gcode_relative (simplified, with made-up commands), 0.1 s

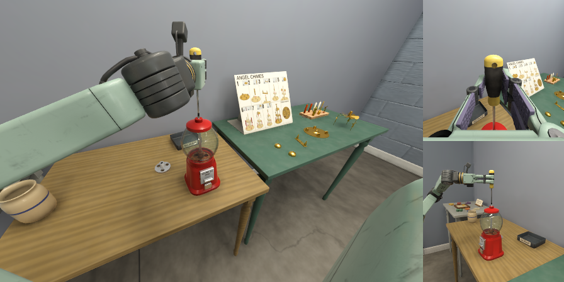R 630 -260 475, 76 -64 -1, -64 -76 -2, 30. Base. Camera 230 -49 522, 70 -46 -55, -55 -83 0

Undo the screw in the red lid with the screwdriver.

G91 G1 X0.9 Y-0.7 Z2.0 A-0.1 B-0.2 C0.1 S18.5
